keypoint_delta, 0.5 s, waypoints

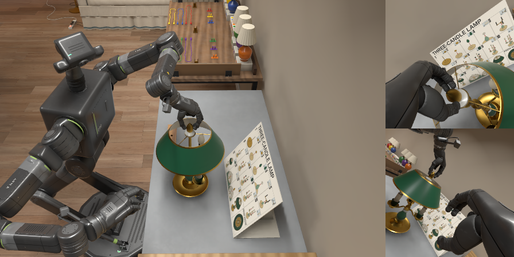R -193 857 555, 43 76 48, 51 -65 57, 49, tips 15 15 124, 24 79 125, 6 78 125, -10 40 66, -22 39 60. L -14 821 885, 0 100 0, -99 0 -14, 26, tips 15 -26 124, 24 -67 125, 6 -68 125, -10 -43 57, -22 -42 52. Base. Camera 1197, 0 69 73, 100 0 0

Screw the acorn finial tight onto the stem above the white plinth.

R499500499501501500502501500t500500500i500500500m500500500r500500500l500500500 L499502497496499500505500501t500500500i500499500m500501501r500503509l500502506 B500500500
